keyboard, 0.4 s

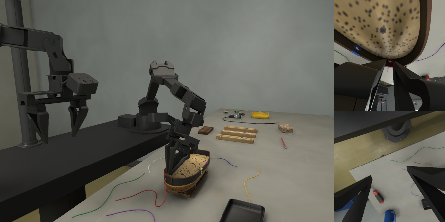R -243 152 514, -1 100 -2, 55 2 84, 66. L 6 280 601, -38 87 -31, 32 -19 -93, 13. Camera 355, 0 19 98, 100 1 0

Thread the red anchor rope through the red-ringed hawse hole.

L> a3 f12 s3 e1 j2 x1
